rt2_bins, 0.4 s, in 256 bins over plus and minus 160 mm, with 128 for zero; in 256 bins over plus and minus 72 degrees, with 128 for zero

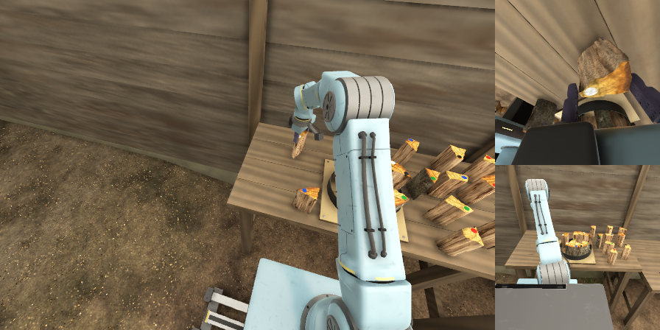R 647 180 137, 0 0 -100, 89 -45 0, 65. Base. Camera 13 205 733, 59 17 -79, 27 -96 0

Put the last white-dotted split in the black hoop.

0 118 97 192 128 128 116 61 128 128 128
